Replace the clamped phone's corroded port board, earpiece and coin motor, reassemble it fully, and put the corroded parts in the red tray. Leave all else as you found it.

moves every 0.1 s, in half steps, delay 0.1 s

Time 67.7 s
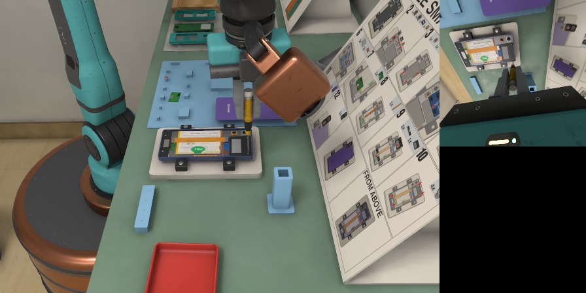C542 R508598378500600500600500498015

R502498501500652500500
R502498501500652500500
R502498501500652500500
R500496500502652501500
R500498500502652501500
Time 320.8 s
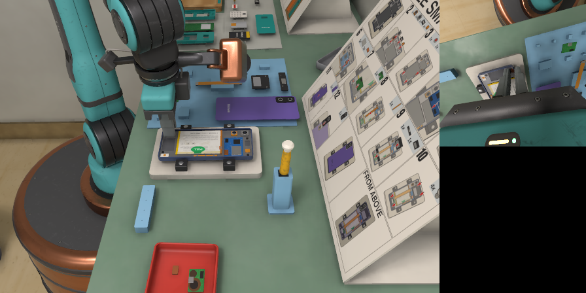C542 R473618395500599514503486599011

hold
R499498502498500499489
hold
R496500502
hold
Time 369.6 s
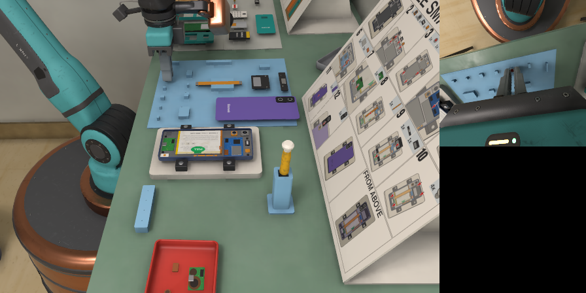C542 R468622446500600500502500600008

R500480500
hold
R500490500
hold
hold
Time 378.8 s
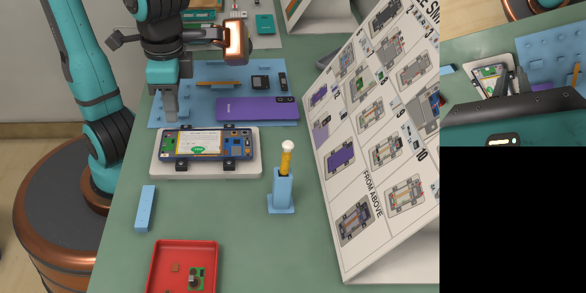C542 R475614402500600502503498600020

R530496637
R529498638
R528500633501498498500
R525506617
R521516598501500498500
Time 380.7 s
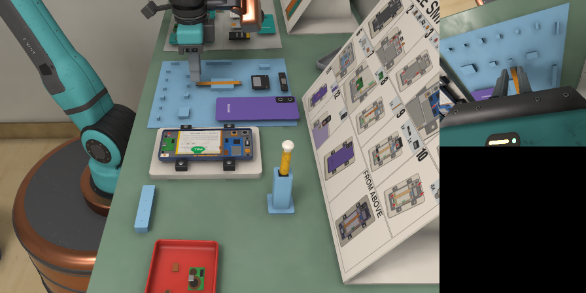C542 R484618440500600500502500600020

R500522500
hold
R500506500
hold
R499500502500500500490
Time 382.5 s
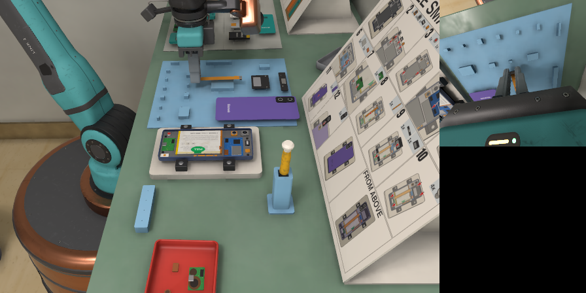C542 R483619440500600500502500600011

R500498500
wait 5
R500500500
hold
hold
R500484496
R499472487
R493468462
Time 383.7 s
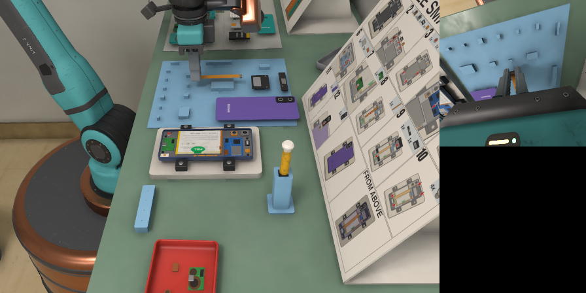C542 R484618440500600500502500600011

R487474435
R482484404
R480492381499502502500
R477498363
R475498355
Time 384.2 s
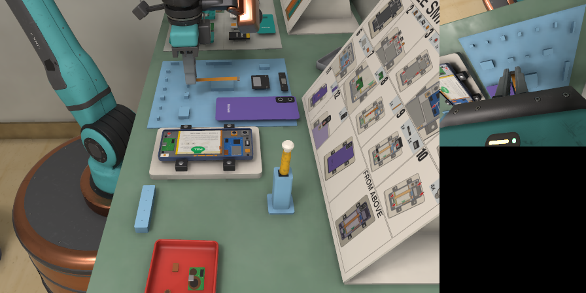C542 R482614428501600501502499600011

R473500351
R472500353
R475500364
R478504380
R483510411
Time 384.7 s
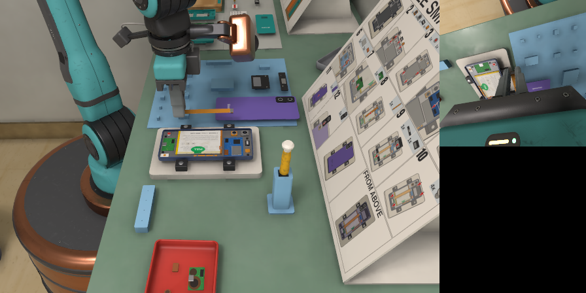C542 R477614400500600501503499600011

R488520440
R491520469
R495516485
R498510496
R498508499
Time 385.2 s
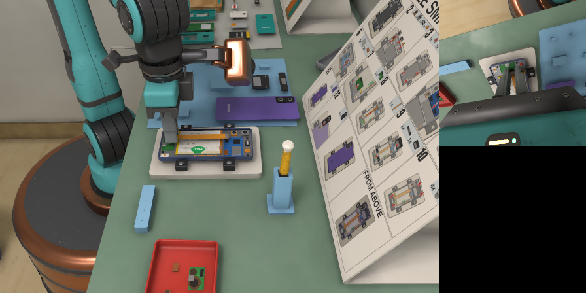C542 R475617388500600501503499600011

hold
hold
hold
R499500502500500500504
hold
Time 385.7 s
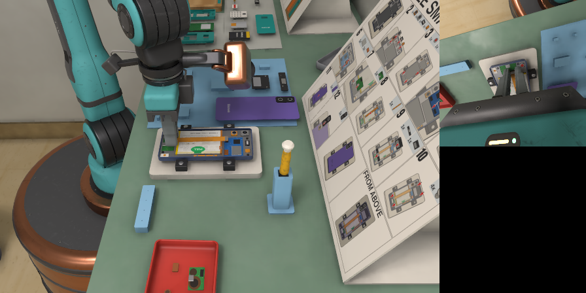C542 R475618388500600500502500600011

hold
hold
R499492502
R503486499
R522482499
R545484500
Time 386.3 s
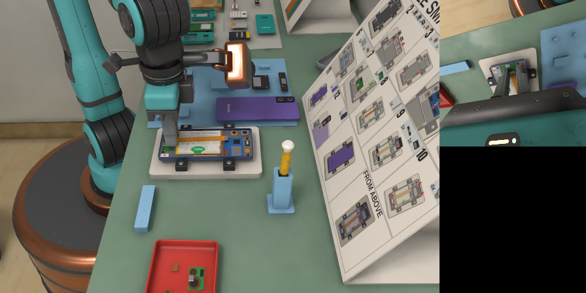C542 R475618388500600500502500600015

R564490500
R569494499500500500485
R552498500
R531498500
R511500502
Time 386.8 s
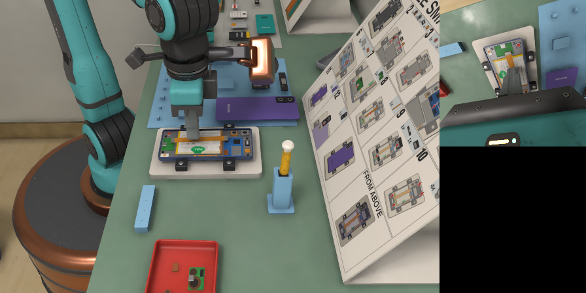C542 R486616388499600500502500600000

R503502502
R501506503
R499512502
R499514502
R497514501
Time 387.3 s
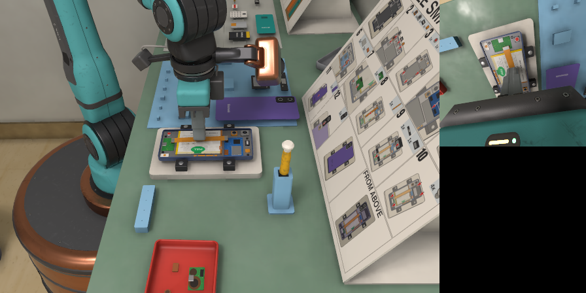C542 R487617388499600500502500600000

R499514502
R499516502
hold
hold
hold
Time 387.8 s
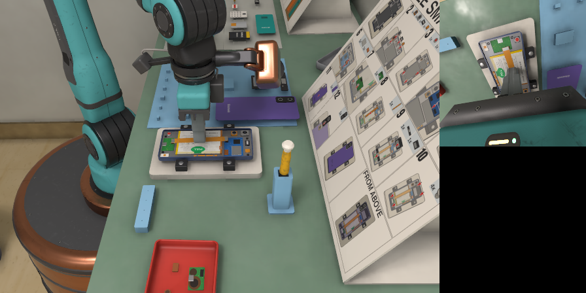C542 R487618388500600500502500600000

R497500501
R501486503500504500500
R513472517500520500500
R530462538498538499523
R551466565500560500500
R569478586500574500500
R582490599501584498500
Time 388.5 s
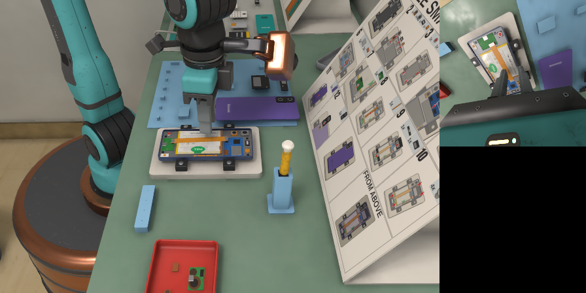C542 R492614394500600500523500597023

R587494606501588498500
R589496610499590497500
R591498611501592498500
R592498612501592498500
R592498612501592498500
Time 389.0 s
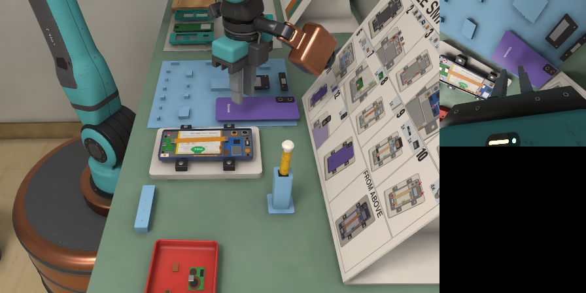C542 R509613413500600500573501568023

R592498610501590498500
R588500607501588498500
R577506596501580498500
R565514581501568498500
R544524554501550498500
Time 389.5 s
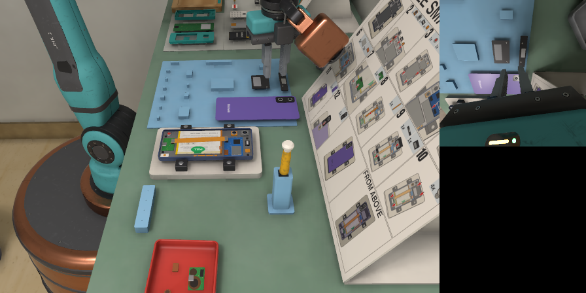C542 R526614433500600499599500517023

R526530530501532498500
R509526513
R501516506502508501500
R499506502
hold
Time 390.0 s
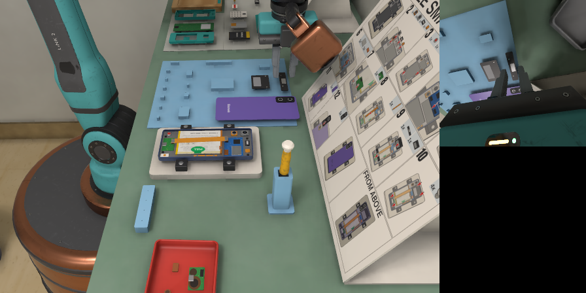C542 R530618439500600500600500498023

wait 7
R497498501
hold
hold
R497508501
R499518502
R499522502
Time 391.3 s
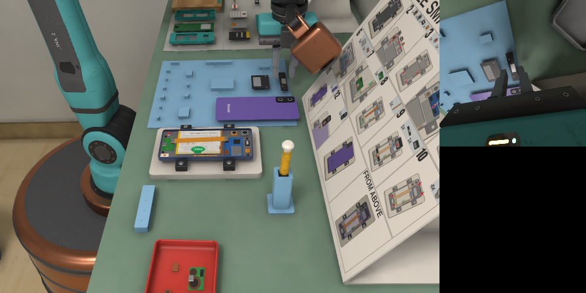C542 R530619439500600500600500498023

R499520502
R499512502499500497500
hold
hold
R497498501500500500500
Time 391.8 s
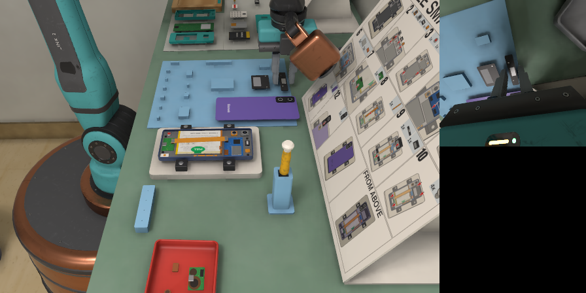C542 R530622439500600500600500498023

hold
R498498499500500500490
hold
hold
hold
R497496501
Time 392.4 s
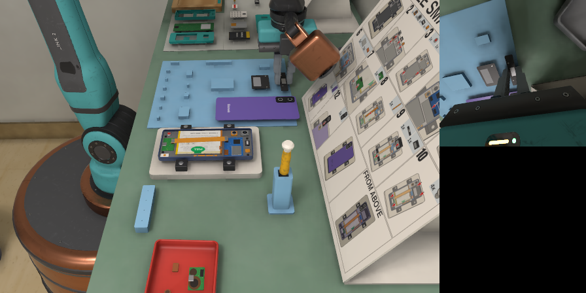C542 R530622439500600500600500498015

R497490501
R497482501
R499474502
R499474502
R499480502
hold
